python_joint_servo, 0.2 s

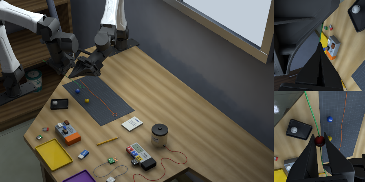R joints 33 -12 113 71 80 29, 211 -142 136, 2 23 -97, -8 97 22, 18. L joints 48 13 115 -8 58 62, 281 -134 147, 10 -91 -41, 15 42 -89, 0. Camera 1574 -878 1244, -59 51 -62, 64 77 2
right.servo_j([0.571, -0.214, 1.969, 1.242, 1.392, 0.509])
right.gripper.move(0.018)
left.servo_j([0.845, 0.219, 2.007, -0.148, 1.017, 1.087])
left.gripper.move(0.000)

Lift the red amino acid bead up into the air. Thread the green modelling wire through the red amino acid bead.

right.servo_j([0.571, -0.214, 1.969, 1.253, 1.392, 0.509])
right.gripper.move(0.008)
left.servo_j([0.870, 0.190, 2.056, -0.182, 1.051, 1.103])
